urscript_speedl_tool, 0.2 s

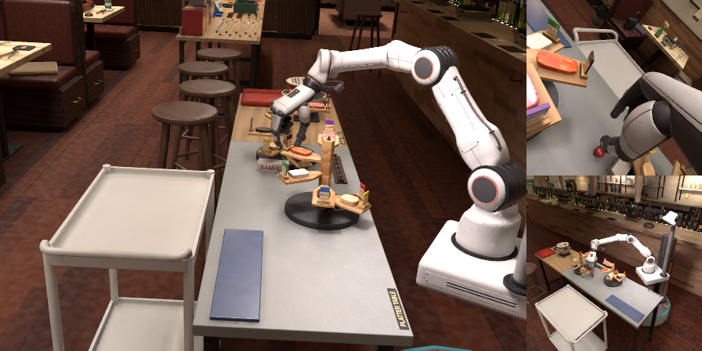R 115 641 1803, 0 100 -1, -92 0 -38, 24, tips 21 35 176, 22 98 178, 9 61 105, -14 57 93, -30 56 84. Base. Camera 789, 2 39 92, 100 -5 0

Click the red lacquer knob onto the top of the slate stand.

speedl(in_tool([-0.123, -0.054, 0.187, 0.02, 0.00, -0.36]), a=5)
rq_move(211)
set_thumb([0.000, 0.000, 0.000])
set_index([0.000, 0.000, 0.000])
set_middle([0.000, 0.000, 0.000])
set_ring([0.000, 0.000, 0.000])
set_little([0.000, 0.000, 0.000])
set_base([0.000, 0.000, 0.00])
